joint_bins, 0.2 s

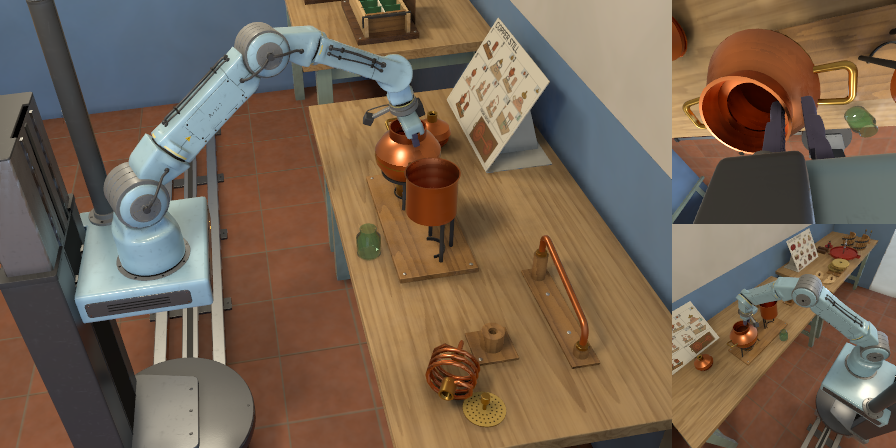R joints -22 48 -9 71 -5 53 -6, 712 192 197, 26 6 -96, 5 -100 -5, 18. Torso joints 490. Base. Camera 335 -1336 1176, 9 78 -62, 99 -15 -6

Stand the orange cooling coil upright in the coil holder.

128 124 127 124 125 138 126 64 128 128 128 128
